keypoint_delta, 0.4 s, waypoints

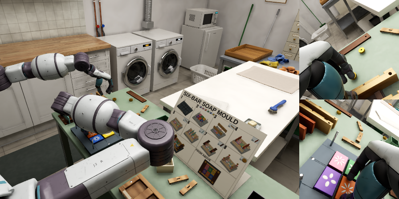R -270 683 804, -2 100 3, 75 0 66, 21, tips 21 27 153, 23 82 155, 9 55 79. L -262 632 1125, 0 100 0, -75 0 -66, 28, tips 22 -34 153, 34 -82 155, 9 -82 155. Base. Camera 728, 2 52 86, 100 -4 0

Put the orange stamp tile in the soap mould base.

R501500500496499497503499503t500499500i499508500m499499512 L498543501512499506495499492t500495500i500507500m500507500 B500500500
